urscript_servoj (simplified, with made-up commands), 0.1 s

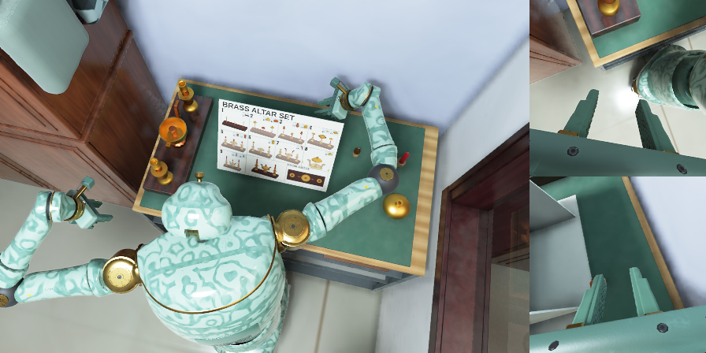R joints 110 80 -93 76 -75 84 -93, 575 -470 147, 35 57 -74, 85 -53 0, 31. L joints 135 90 -73 140 -95 123 -45, 331 298 268, 14 -26 -95, -88 -48 0, 47. Torso joints 158. Base. Camera -107 -131 1444, 34 -6 -94, -23 -97 -2
right: servoj([1.9246, 1.3907, -1.6253, 1.3332, -1.3018, 1.4624, -1.6180])
right: rq_move(183)
left: servoj([2.3503, 1.5753, -1.2711, 2.4426, -1.6664, 2.1469, -0.7855])
left: rq_move(145)
set_torso([0.158])
set_base([0.000, 0.000, 0.0000])

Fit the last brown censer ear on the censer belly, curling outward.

right: servoj([1.8647, 1.4055, -1.6382, 1.2708, -1.2429, 1.5060, -1.8095])
left: servoj([2.3499, 1.5751, -1.2716, 2.4423, -1.6674, 2.1473, -0.7860])
set_base([0.000, 0.000, -0.0002])
